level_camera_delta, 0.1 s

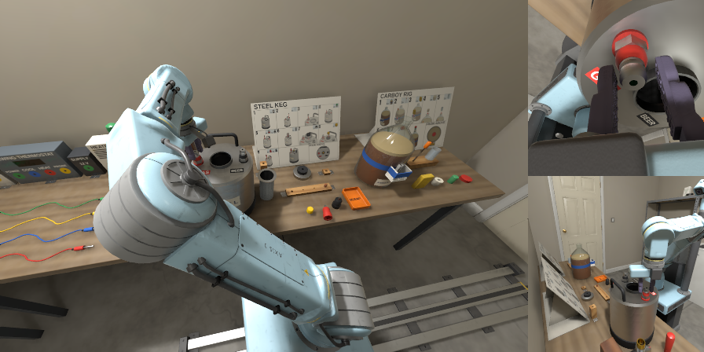R -216 366 430, 0 100 0, 33 0 94, 29. Camera 634, 0 73 68, 100 0 0

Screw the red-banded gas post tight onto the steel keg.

R506500499500450500500
